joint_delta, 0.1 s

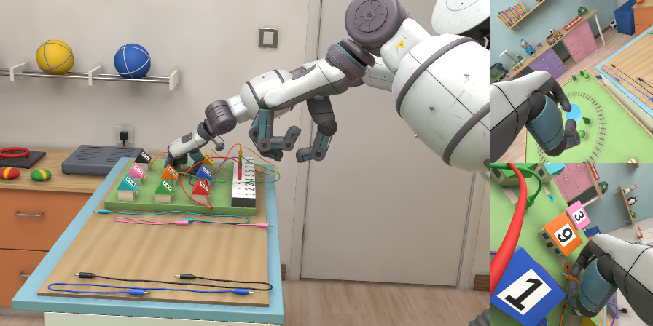R joints 125 59 -120 77 54 -37 28, 878 -582 43, 6 -43 -90, 99 15 0, 0, tips 24 43 133, 27 70 135, 9 55 79. L joints 27 82 38 129 84 -92 34, 519 450 406, 0 0 -100, -100 1 0, 8, tips 24 -39 133, 26 -79 135, 9 -54 93. Torso joints 406. Base. Camera 508 1424 688, 8 -96 -28, -99 -10 5

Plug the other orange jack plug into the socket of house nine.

R502506506491580520454501t501504498i501497498m500500500 L499499499501499500500501t500500500i500500500m500500499 T501 B500500500
